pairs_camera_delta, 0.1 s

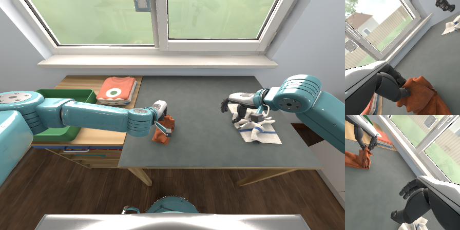R 239 0 483, 0 62 78, -38 -73 58, 46, tips 15 16 125, 21 77 125, 4 78 125. L -44 6 550, 6 39 92, -24 90 -37, 3, tips 15 -34 125, 22 -51 126, 5 -53 126. Base. Head 0 52. Camera 1291, 0 -62 -78

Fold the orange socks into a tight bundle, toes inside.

R: position x=+0 y=+0 z=+0 grip=+1 thumb thumb_x=+0 thumb_y=-1 thumb_z=+0 index index_x=+0 index_y=+1 index_z=+0 middle middle_x=+0 middle_y=+1 middle_z=+0 | L: position x=-5 y=+33 z=-8 rotation rx=+4.7 ry=+1.0 rz=-0.7 grip=-3 thumb thumb_x=+7 thumb_y=-46 thumb_z=-26 index index_x=-5 index_y=+32 index_z=-19 middle middle_x=+1 middle_y=+17 middle_z=-10 | head pan=+0.1 tilt=+0.0
